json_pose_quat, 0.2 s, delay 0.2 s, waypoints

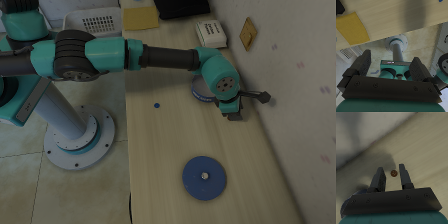R 950 -75 49, 51 -1 -86, -3 -100 0, 35. L 510 147 305, 0 0 -100, -9 -100 0, 94. Camera 779 -440 625, -9 48 -87, 98 20 1
{"right": {"position": [0.950, -0.075, 0.049], "rotation": [0.003, 0.964, -0.016, 0.265], "gripper": 0.035}, "left": {"position": [0.510, 0.147, 0.305], "rotation": [0.000, 0.999, -0.044, 0.000], "gripper": 0.094}}

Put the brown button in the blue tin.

{"right": {"position": [0.952, -0.075, 0.021], "rotation": [-0.003, 0.964, 0.007, 0.264]}}
